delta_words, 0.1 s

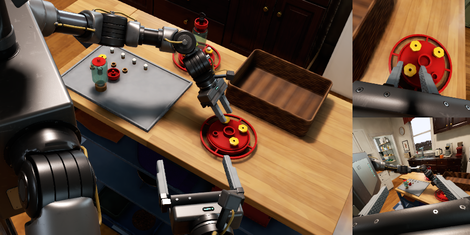R 77 608 433, -15 7 99, 99 1 15, 110. L 243 1032 955, 55 78 -31, -49 0 -87, 38. Camera 1985, 5 74 67, 100 -7 0

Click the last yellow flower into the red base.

R left 1 away 1 L left 38 up 18 away 29 ccw 6
